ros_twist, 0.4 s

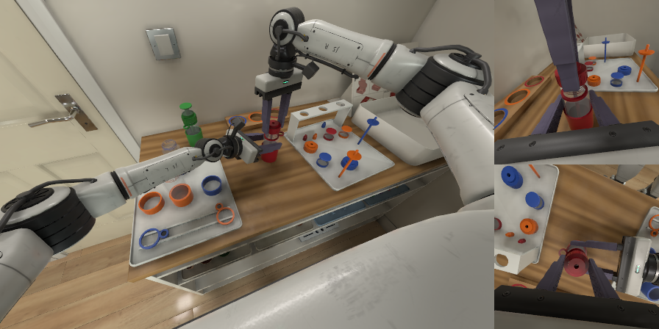R 546 -267 1012, 0 0 -100, -21 98 0, 52. L 549 -271 945, 27 -89 -36, -96 -29 0, 57. Base. Head -20 49. Camera 144 -27 1342, 62 -23 -75, -34 -94 0

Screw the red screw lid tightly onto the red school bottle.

right_twist: {linear: {x: 0.000, y: -0.001, z: -0.038}, angular: {x: 0.00, y: 0.00, z: 0.00}}
right_gripper: {position: 0.046}
left_twist: {linear: {x: 0.000, y: 0.000, z: 0.000}, angular: {x: 0.00, y: 0.00, z: 0.00}}
left_gripper: {position: 0.050}
cmd_vel: {linear: {x: 0.000, y: 0.000}, angular: {z: 0.000}}
head: {pan: 0.00, tilt: 0.00}
